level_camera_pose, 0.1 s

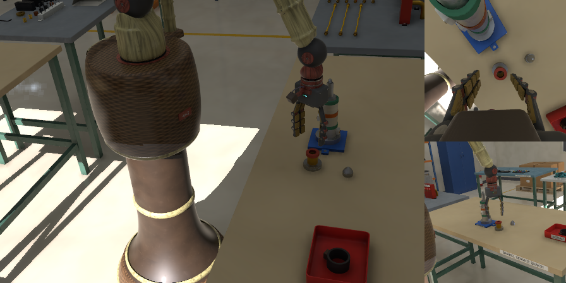R 225 867 1311, 0 100 1, 64 1 -76, 78. Base. Camera 978, -5 55 83, 100 9 0
R556717578500600501564501424078 B500500500

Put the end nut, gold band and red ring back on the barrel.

R558722574500600500575500434078
